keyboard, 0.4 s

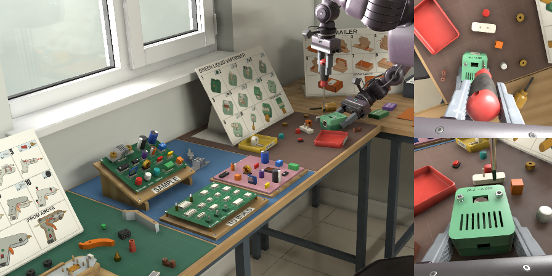R 441 721 1983, -81 45 -38, -42 1 91, 66. L 391 518 1975, -3 100 3, -43 -4 90, 33. Base. Camera 1478, -2 36 93, 100 6 0

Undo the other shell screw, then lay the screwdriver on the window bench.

R> x10 L> a46 f8 s71 i7 e22 j11 x4
